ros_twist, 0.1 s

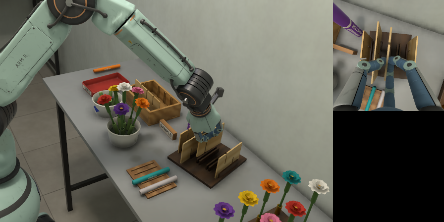R 462 -335 917, 48 6 -87, -34 -91 -25, 0, tips 0 -11 147, 8 0 146, 2 3 142. Base. Camera -301 -831 1600, 62 55 -56, 70 -71 8

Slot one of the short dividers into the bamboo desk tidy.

twist: {linear: {x: 0.000, y: 0.000, z: 0.000}, angular: {x: 0.00, y: 0.00, z: 0.00}}
gripper: {position: 0.031}
thumb: {thumb_x: 0.000, thumb_y: 0.000, thumb_z: 0.000}
index: {index_x: 0.000, index_y: 0.000, index_z: 0.000}
middle: {middle_x: 0.000, middle_y: 0.000, middle_z: 0.000}
cmd_vel: {linear: {x: 0.000, y: 0.000}, angular: {z: 0.00}}
